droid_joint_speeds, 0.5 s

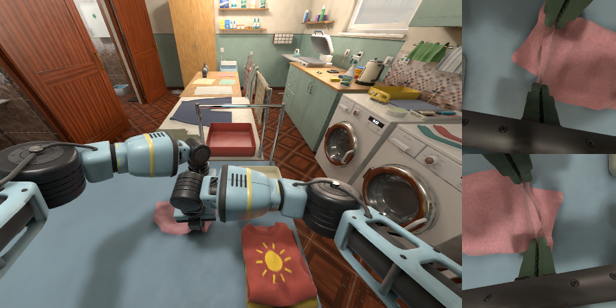R joints 96 -3 -88 85 64 -90 84, 442 100 847, 14 0 -99, 5 -100 0, 2. L joints 113 19 -108 75 100 -76 -124, 542 105 845, -14 -1 -99, -4 100 -1, 2. Torso joints 428. Base. Head 0 39. Camera 188 0 1349, 78 0 -63, 0 -100 0

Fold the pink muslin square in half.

[0.11, -0.08, 0.06, -0.04, 0.11, -0.07, 0.02, 0.98, 0.09, 0.09, 0.05, 0.10, 0.04, -0.10, 0.00, 0.96, 0.001, 0.000, 0.000, 0.000, 0.00, 0.00]
